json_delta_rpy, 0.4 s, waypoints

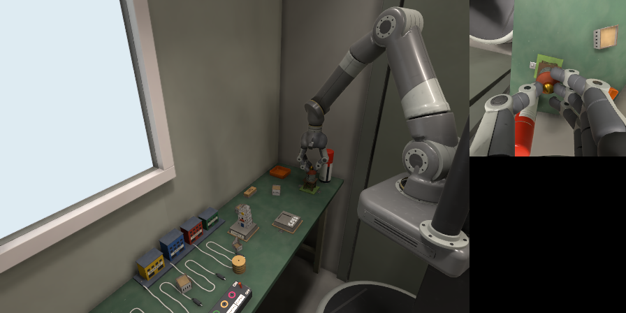R 537 -35 794, 0 0 -100, 83 56 0, 16, tips 0 -20 176, 30 13 177, 0 20 178, -30 14 177. Camera -240 778 1361, 80 -42 -42, -48 -87 -5

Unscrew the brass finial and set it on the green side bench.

{"arm": {"position": {"x": 0.2, "y": 0.5, "z": -1.2}, "rotation": {"roll": 0.4, "pitch": 0.1, "yaw": 49.7}, "grip": 0.01, "thumb": {"thumb_x": 0.0, "thumb_y": 4.6, "thumb_z": -1.5}, "index": {"index_x": 0.0, "index_y": 0.4, "index_z": 0.5}, "middle": {"middle_x": 0.0, "middle_y": -5.5, "middle_z": -1.5}, "ring": {"ring_x": 0.0, "ring_y": 0.4, "ring_z": 0.5}}}
